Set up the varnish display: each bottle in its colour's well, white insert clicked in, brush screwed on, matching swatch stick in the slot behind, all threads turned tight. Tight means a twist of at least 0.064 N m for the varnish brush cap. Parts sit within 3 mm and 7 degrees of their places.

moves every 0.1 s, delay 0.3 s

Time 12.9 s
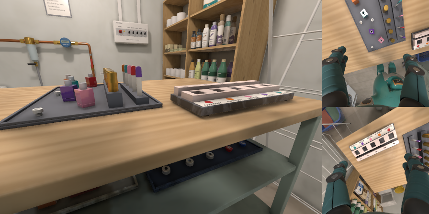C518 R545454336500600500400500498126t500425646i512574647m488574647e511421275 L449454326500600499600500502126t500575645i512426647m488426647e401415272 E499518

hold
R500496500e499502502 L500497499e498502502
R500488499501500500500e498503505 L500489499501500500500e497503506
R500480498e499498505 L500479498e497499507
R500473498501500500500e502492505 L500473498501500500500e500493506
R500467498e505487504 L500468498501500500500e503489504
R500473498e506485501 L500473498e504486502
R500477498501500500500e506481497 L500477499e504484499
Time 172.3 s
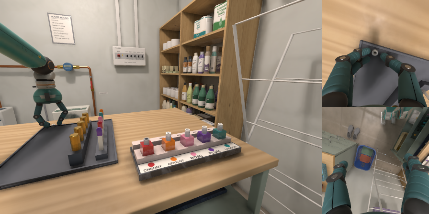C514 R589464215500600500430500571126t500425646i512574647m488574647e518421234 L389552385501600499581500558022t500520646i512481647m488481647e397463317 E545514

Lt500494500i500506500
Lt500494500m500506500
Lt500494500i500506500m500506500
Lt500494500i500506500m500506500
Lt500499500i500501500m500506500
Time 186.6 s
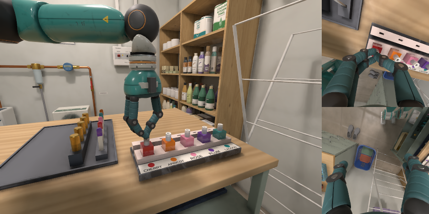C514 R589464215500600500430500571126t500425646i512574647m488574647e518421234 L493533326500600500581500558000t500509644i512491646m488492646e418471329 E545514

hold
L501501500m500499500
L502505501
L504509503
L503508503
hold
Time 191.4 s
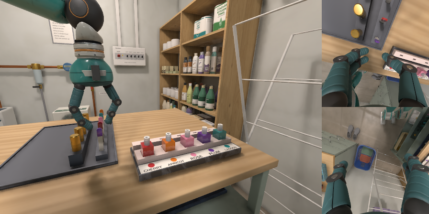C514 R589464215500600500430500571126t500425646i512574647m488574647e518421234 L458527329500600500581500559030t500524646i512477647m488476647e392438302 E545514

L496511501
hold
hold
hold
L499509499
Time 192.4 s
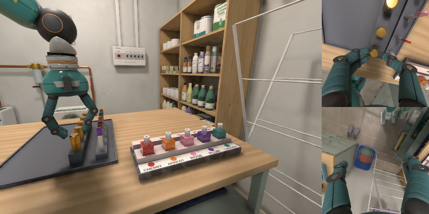C514 R589463215500600500430500571126t500425646i512574647m488574647e518421234 L447537329500600499581501558030t500524646i512477647m488476647e392437301 E545514

hold
Lt500494500i500505500m500505500
hold
Lt500494500i500506500m500505500
Lt500493500i500506500m500505500
Lt500494500i500506500m500505500
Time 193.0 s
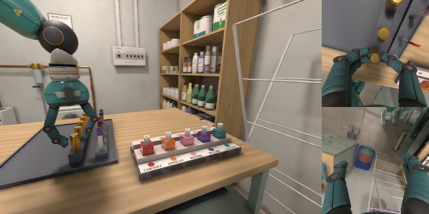C514 R589463215500600500430500571126t500425646i512574647m488574647e518421234 L447539329500600499581501558026t500522646i512479647m488478647e392438302 E545514

Lt500494500i500506500m500505500
Lt500499499i500501499m500506500
Lt500493497i500505498m500504499
Lt500488495i500509497m500507497
Lt500485494i500510496m500507496
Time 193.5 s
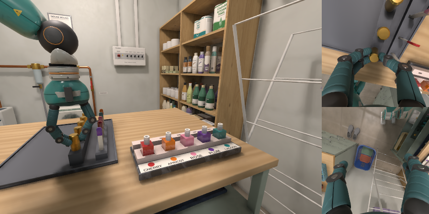C514 R589463215500600500430500571126t500425646i512574647m488574647e518421234 L447539329500600499581501558015t500516647i512484648m488484647e392438302 E545514

L500499500t500489495i500508497m500506497
L500494500m500507497
L500487500t500490496i500509497
L500480500
L500477500
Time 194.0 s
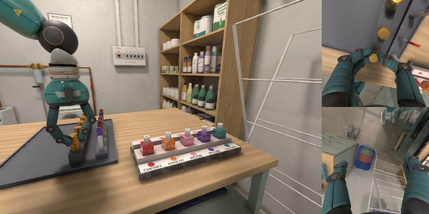C514 R589463215500600500430500571126t500425646i512574647m488574647e518421234 L447538329500600499581501558013t500514646i512484647m488484647e392437301 E545514

L500478500
L500482500500499500500
L500490500
hold
hold
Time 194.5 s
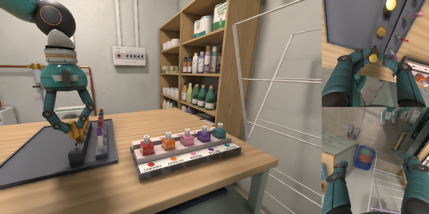C514 R589463215500600500430500571126t500425646i512574647m488574647e518421234 L447528329500600499581501558013t500514646i512484647m488484647e391433296 E545514

L502489500500499500500
L506477501500497500500
L519474504500489500500
L533479506500480500500
L545489508499473500500m500508497
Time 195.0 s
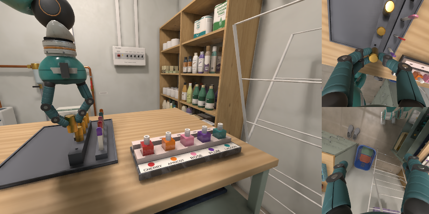C514 R589463215500600500430500571126t500425646i512574647m488574647e518421234 L448522329500600499580501560013t500514646i512484647m488484647e390431294 E545514

L551497510499468499500
L553501510500466499500t500488496i500511496m500509497
Re500499500 L554500510500466500500t500487495i500512496m500510497e537556548
L554500510500466500500m500510496e547548541
L555501509500466500500t500487494e552538533
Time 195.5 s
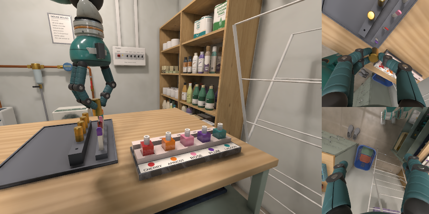C514 R589463216500600500430500571126t500425646i512574647m488574647e518421234 L471516334500600499542501591013t500514646i512484647m488484646e399451315 E545514

L554502509499467500500e553528525
L554501509500467500500
L553500510500466500500
L553501509500466500500
L554500510500466500500
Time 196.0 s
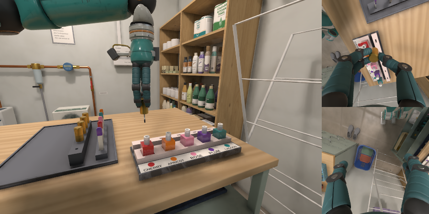C514 R589463215500600500430500571126t500425646i512574647m488574647e518420234 L497516338500600497487503599012t500514646i512484647m488485646e426470332 E545514

L553500510500467500500
L553500510500467500500
L553501510500467500500
L551501509500468500500
L546502509500471500500
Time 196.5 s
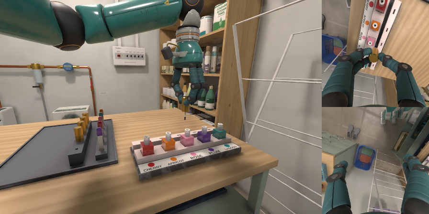C514 R589463215500600500430500571126t500425646i512574647m488574647e518421234 L526516343500600497432502573012t500514646i512484647m488485646e456474333 E545514

L532508507501480499500
L516513504501489499500
L505510502t500489496i500511496m500508497
Lt500491497i500509497m500507498
hold
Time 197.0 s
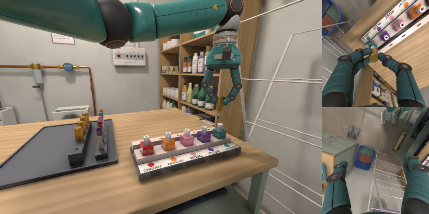C514 R589464215500600500430500571126t500425646i512574647m488574647e518421234 L548519347501600496406502533012t500514646i512484647m488485646e477474328 E545514

hold
L500504501501500499500
L500507502
L500508502
L501507500
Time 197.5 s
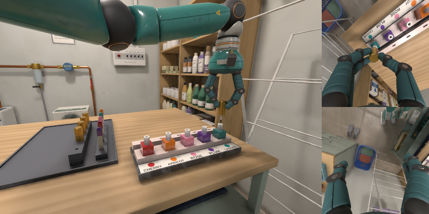C514 R589464215500600500430500571126t500425646i512574647m488574647e518420234 L549521348502600497405502531013t500514646i512484647m488485647e477475328 E545514

L501505499
hold
hold
L500507500
L500514500
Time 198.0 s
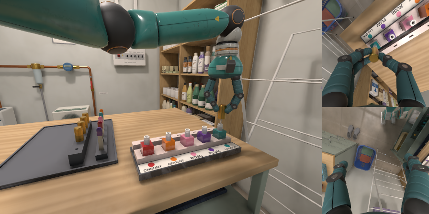C514 R589464215500600500430500571126t500425646i512574647m488574647e518421234 L549524348502600498405503531013t500514646i512484647m488485647e477477328 E545514

L500517500
L500515500
L499513500
L500510500500503500500
L500506501500522500500
